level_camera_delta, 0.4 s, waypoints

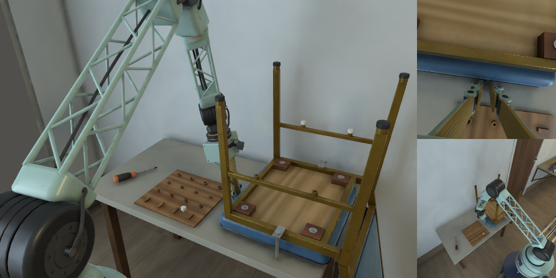R 59 771 1069, 20 97 -13, -54 0 -84, 18. Base. Camera 803, -2 44 90, 100 6 0

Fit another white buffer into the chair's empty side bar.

R501386505497487508482 B500500500
